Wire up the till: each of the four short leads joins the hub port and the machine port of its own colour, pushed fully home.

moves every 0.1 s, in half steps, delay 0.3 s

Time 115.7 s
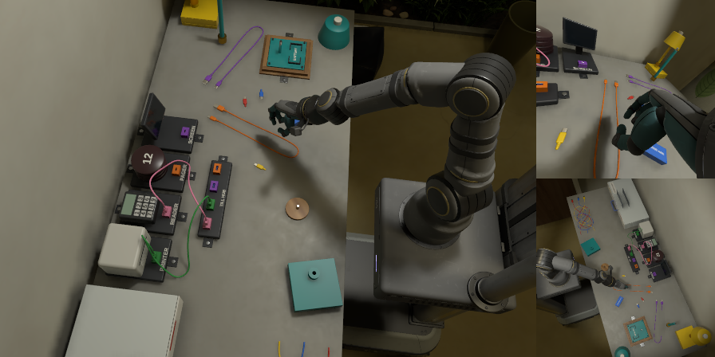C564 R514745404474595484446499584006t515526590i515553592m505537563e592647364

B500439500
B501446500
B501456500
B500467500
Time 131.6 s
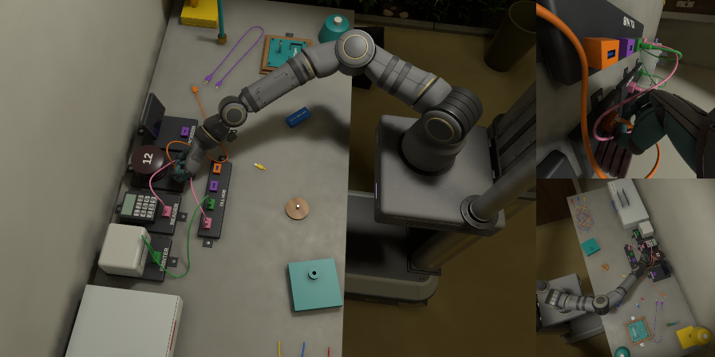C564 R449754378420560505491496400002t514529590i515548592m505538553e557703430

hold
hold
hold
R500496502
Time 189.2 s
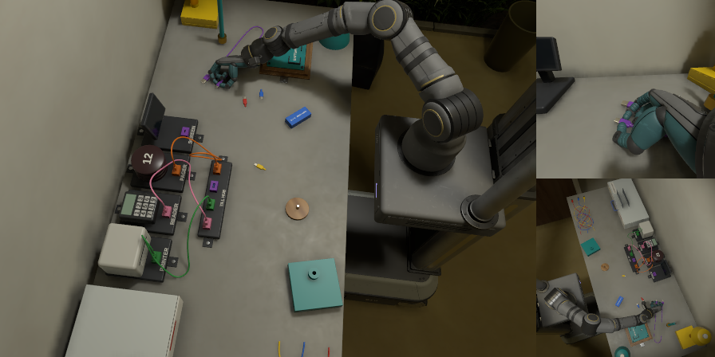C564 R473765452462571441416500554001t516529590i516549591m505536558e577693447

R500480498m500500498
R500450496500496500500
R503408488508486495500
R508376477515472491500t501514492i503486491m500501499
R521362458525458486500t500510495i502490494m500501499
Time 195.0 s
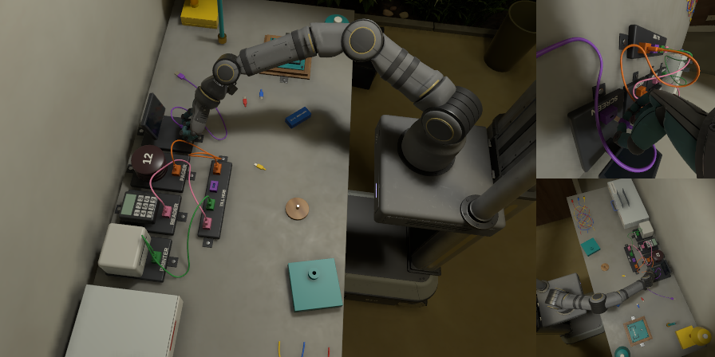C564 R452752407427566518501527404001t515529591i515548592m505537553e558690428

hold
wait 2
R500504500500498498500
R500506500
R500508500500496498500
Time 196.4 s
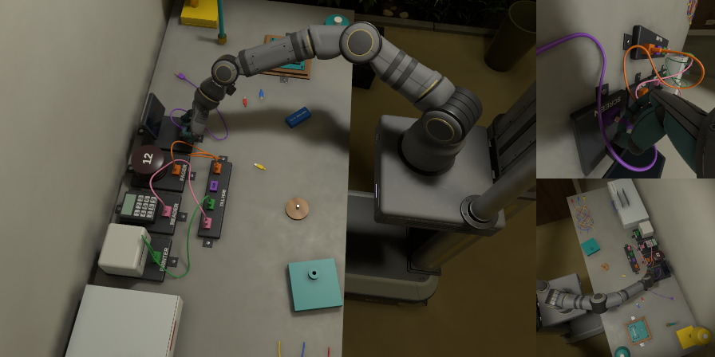C564 R451754407427566517503527404001t515529591i515548592m505537553e557692428

R504502498493500515500
R504502502481502510500t501511495i502490494
R504504506465504509500t501510495i502491495
R505504510451502510500t502511494i502489493
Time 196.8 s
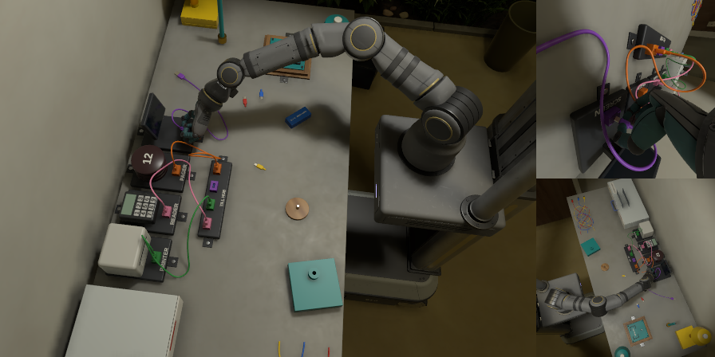C564 R451754407422560516501527404001t515529591i515548592m505537553e559692431

R505504512447502512500t503513493i503487492
R505504512459502509500t504515492i502485490
R503502508t504517490i501484489
R500502504488500503500t504518489i503482487
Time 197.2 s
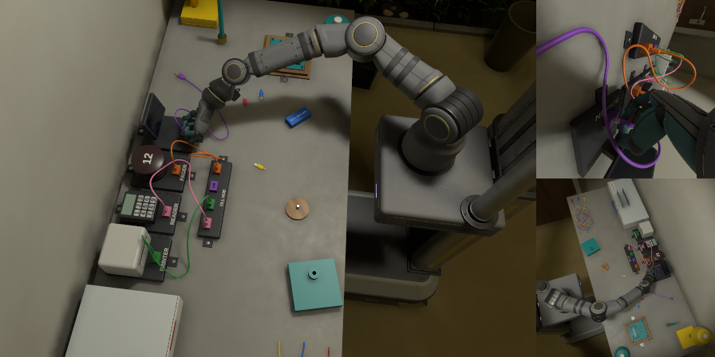C564 R452754407419558507499510400001t513529590i518548592m505537553e562697436

Rt504519488
hold
hold
hold
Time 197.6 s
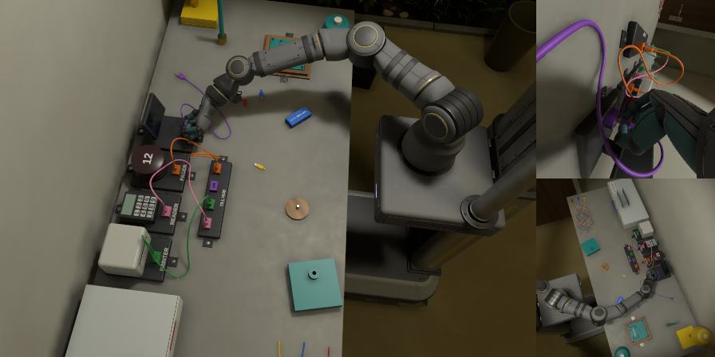C564 R452754408417556499498496400001t514529590i515548592m505537553e565706440

R500496500
R500490500502500498500
R498490498507500491500
R498492496515500483500t503516491i503484490
R496494496522502474500t502511494i502488493m500501499
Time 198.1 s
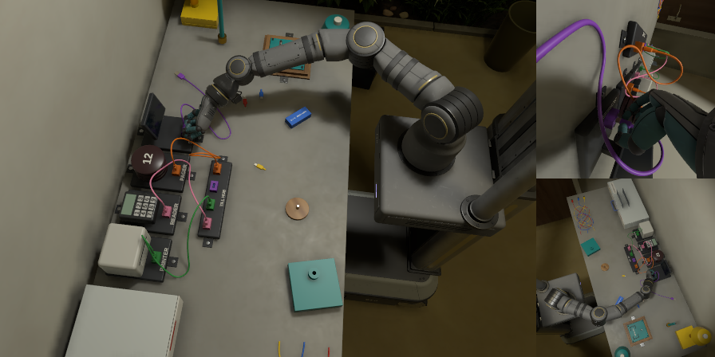C564 R452754408417555499498495400001t514529590i516548592m505537553e565706440

R496498498526502470500t502510495i502490494
R496498498528502470500
R496498498528502470500
R496498498527502468500
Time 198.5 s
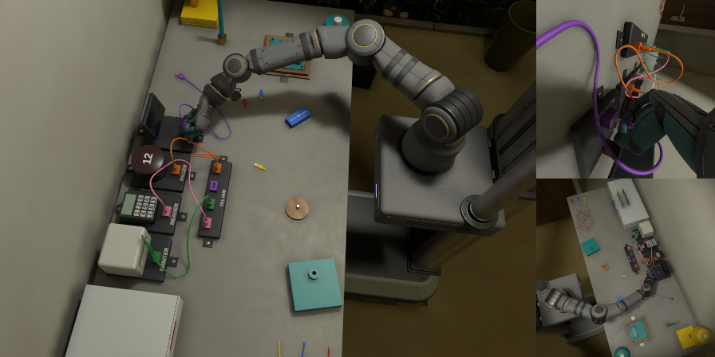C564 R452753408421561502498501400001t514529591i515548592m505538553e563701438

R496498496526504470500
R496498498518502478500
R498496498511502487500
hold
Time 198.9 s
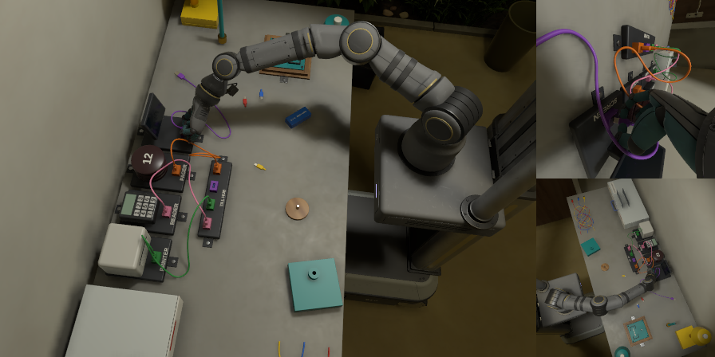C564 R452754407430571511498514401001t514529591i521547592m505538552e557694429

hold
hold
hold
hold
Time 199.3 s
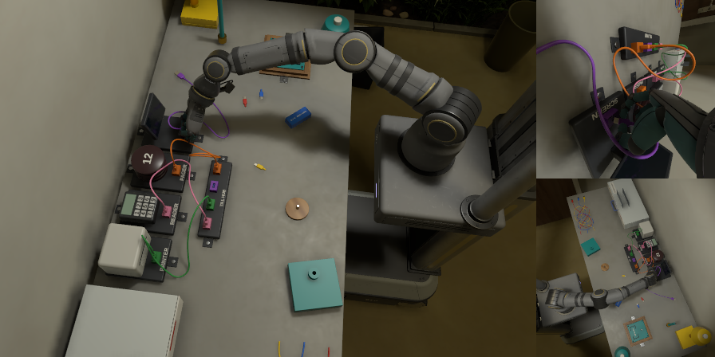C564 R452754407439577519500523403001t514529591i521547592m505538552e554693423

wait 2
R498502502477524514500
R496502502458544526500
R496502504456544526500
Rt502512494i496490494m500499501
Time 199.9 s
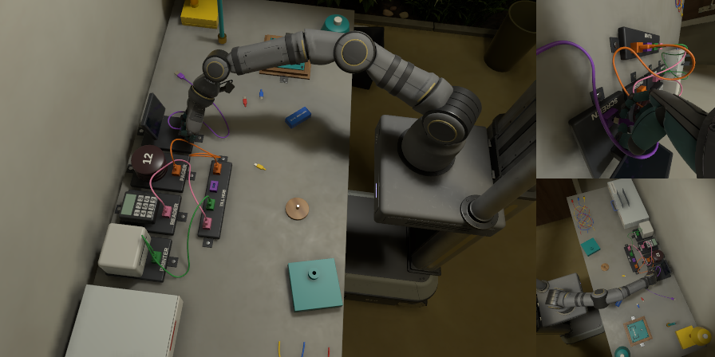C564 R452754407440577519499523403001t514529591i521547592m505538552e554693422

R498502502t503514493i497488493
R498502500t503513493i496489493
R498502500498500504500t503510495i498490494
R498500500501500508500
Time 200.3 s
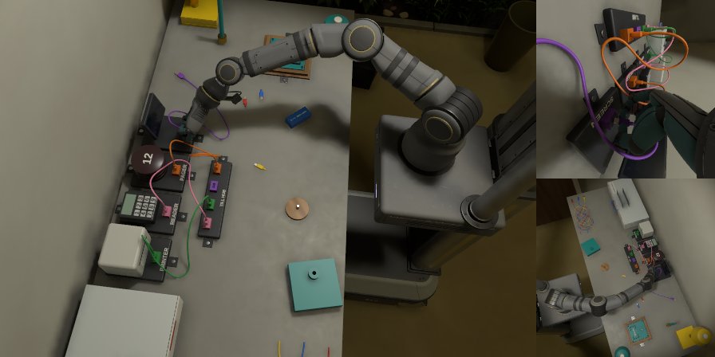C564 R451754408435574517478503402001t513529591i521547592m505538552e559692430

R502502500501498516500i500489493
R504502498502498524500t503513493i501487492
R504502496500496524500t502511495i500489494
R504502498498498522500t503513493i501487492
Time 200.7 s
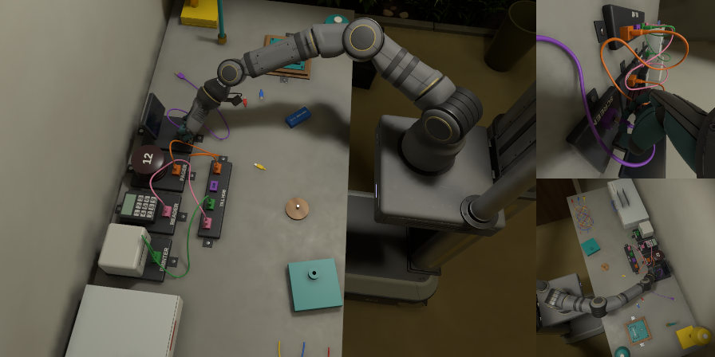C564 R451754408433572517477501403001t514530591i517548593m505537553e560693432

R504500500484498519500t503514492i503486491
R504502506469500519500t503513493i503487492
R505502510456500522500t503514492i503486491
R505502512452500524500t504516491i504484490
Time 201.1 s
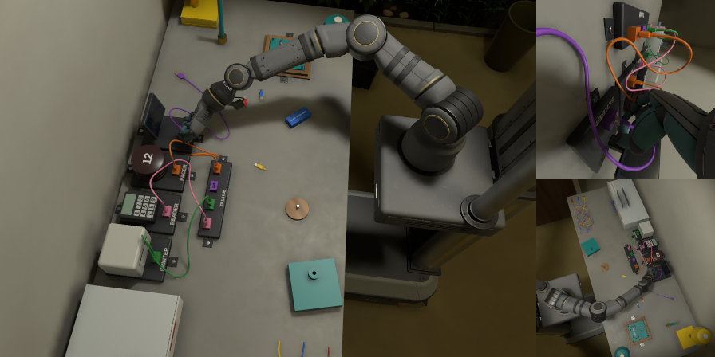C564 R451754407424563515479498402000t513530591i515548592m505537553e563696436

R503500512462500521500t504518489i504483488
R503500510t504519488i504482487
hold
Rt505518489i504483488
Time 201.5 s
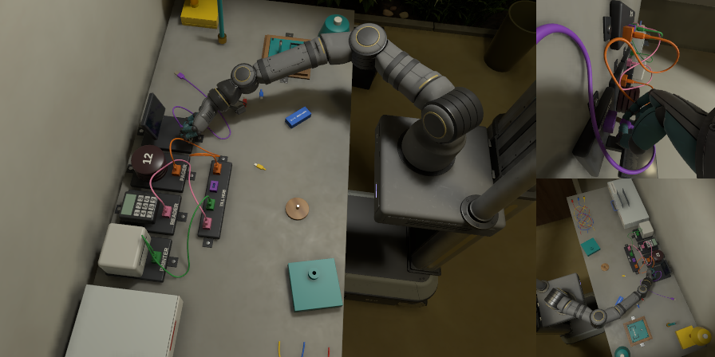C564 R451754407418557502480475405000t513530590i515547592m505537553e568710443

Rt504516491i503485490
Rt503512494i502489493m500501499
Rt503509496i502491495
Rt503510495i502490494
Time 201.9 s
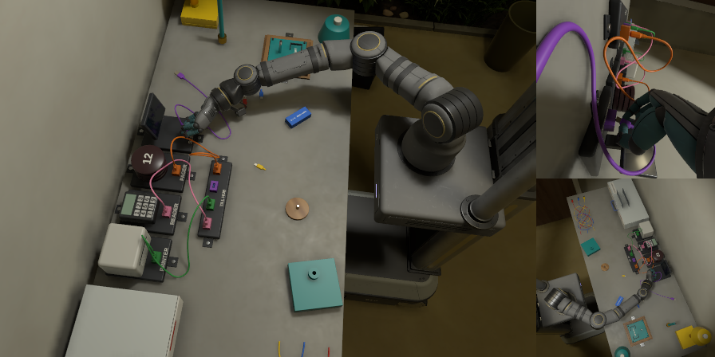C564 R452754408415553499481468407000t513530590i515547592m505537553e570717444

Rt503512493i501488492
Rt504514492i500486491m500500501
Rt504516491i499485490
Rt504512494i501488493
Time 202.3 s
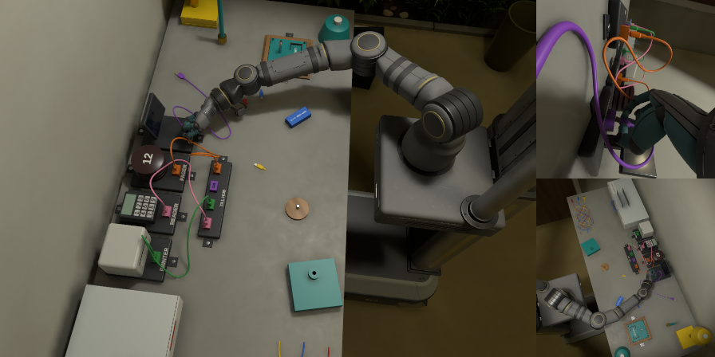C564 R452754408415553499482468407001t513530591i520547592m505538552e570718444

Rt503510495i501490494
hold
R500494500
R500490500502500498500t504512494i496490494
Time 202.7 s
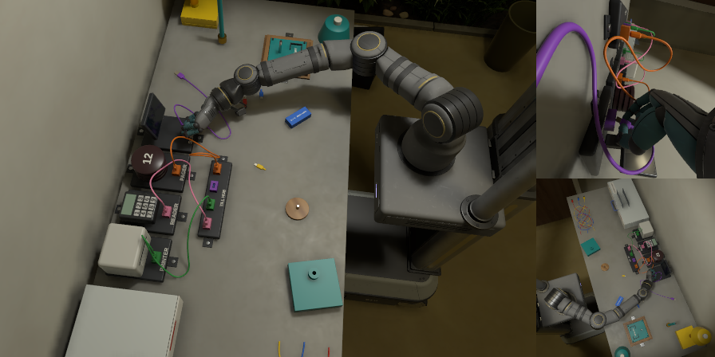C564 R452754408415553499482468407001t513530591i516547592m505538553e570718444

R498488500507500491500t504514492i495490493
R498492498517500483500t504510495i496492495
R496494496522500476500
R496498496526500474500
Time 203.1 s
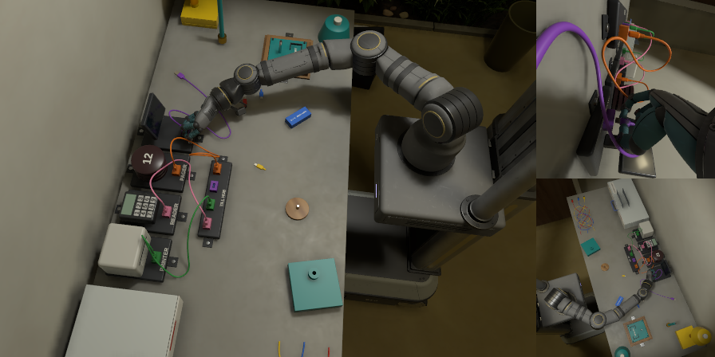C564 R452753408416554499481469407000t512530591i519547592m505538553e570717444

R496498496526500474500i502490494
R496498498526500474500i502491495
R496496498526500474500
R496496498526500476500t502510495
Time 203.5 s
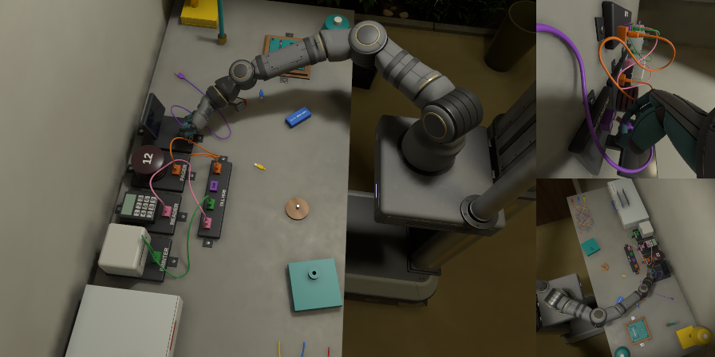C564 R451753408422563505479481404001t513529591i515547592m505538553e567707442

R496496498519502482500
R498496500511502489500
hold
hold
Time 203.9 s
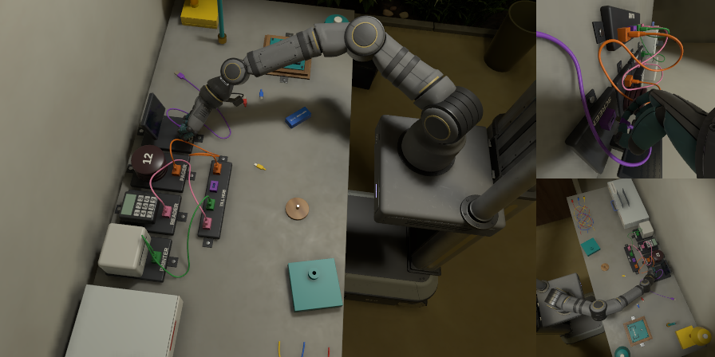C564 R451753407431571514478498403001t513529591i517547592m505538553e562696435

hold
hold
hold
hold
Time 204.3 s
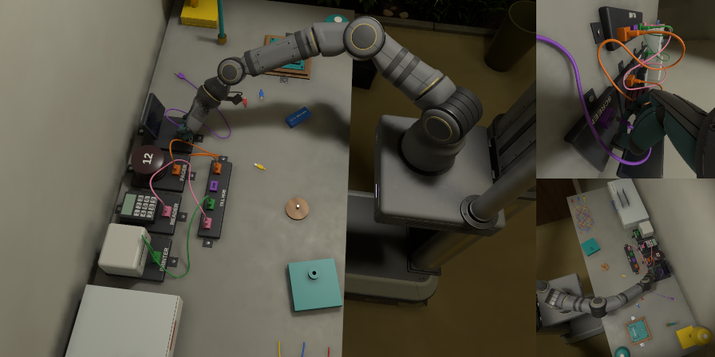C564 R451753408434573517477501403001t513529591i517547592m505538553e560692432

hold
R506508500521484534500
R510512497537472565500
R510510497537472565500t503511495i501490494
hold
R500500500512492521500t503513494i501488493
Rt503514492i502486491
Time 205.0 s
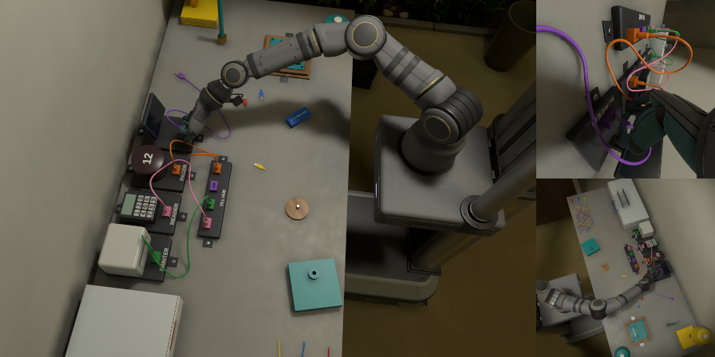C564 R451754407425563518482506402001t513529591i517547592m505538553e562695436

R496502502500498506500i502487492
R498502502501500508500t503510495i501491495m500500499
R500502500501500508500t503511495i502490495
R502500498499500508500
